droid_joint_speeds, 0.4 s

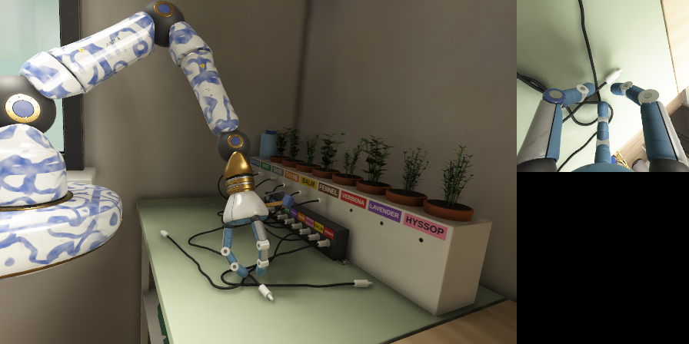R joints -20 47 -39 119 8 13 133, 461 -198 38, 7 -45 -89, -85 -50 19, 28, tips 0 -22 147, 19 11 147, -19 11 147. Torso joints 509. Base. Camera 214 -677 321, 44 88 -17, 90 -43 8

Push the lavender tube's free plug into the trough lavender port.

[0.15, 0.00, 0.04, -0.06, -0.03, -0.04, -0.11, 0.80, 0.000, 0.000, 0.000, 0.000, 0.000, 0.000, 0.000, 0.000, 0.000, 0.000, 0.000, 0.000, 0.000]
